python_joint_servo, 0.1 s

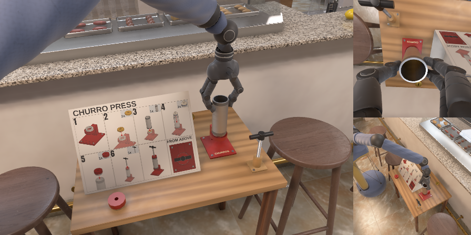R joints -13 120 -40 68 -45 46 -3, 405 -1094 212, 1 1 -100, 12 99 1, 48, tips 0 -35 176, 15 36 178, -15 34 178. Torso joints 640. Base. Camera -351 -673 758, 78 -25 -57, -34 -94 -5
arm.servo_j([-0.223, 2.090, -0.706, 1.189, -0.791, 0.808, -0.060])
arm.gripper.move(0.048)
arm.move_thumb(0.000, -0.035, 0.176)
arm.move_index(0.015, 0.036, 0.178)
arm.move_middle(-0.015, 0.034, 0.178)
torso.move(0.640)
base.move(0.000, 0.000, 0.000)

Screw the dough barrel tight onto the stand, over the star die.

arm.servo_j([-0.165, 2.039, -0.644, 1.155, -0.956, 0.744, 0.288])
arm.gripper.move(0.033)
arm.move_thumb(0.000, -0.018, 0.171)
arm.move_index(0.015, 0.019, 0.175)
arm.move_middle(-0.015, 0.018, 0.174)
